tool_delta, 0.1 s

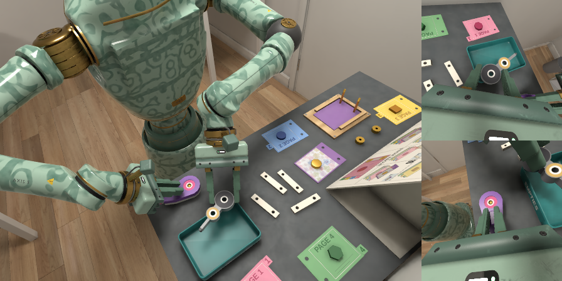R -161 553 306, 60 73 33, 48 1 -88, 11. L -38 518 257, -3 72 -69, -100 -5 -1, 44. Camera 596, -10 77 63, 99 13 0

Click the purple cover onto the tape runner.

R499501501500500500489 L507500512499500501490
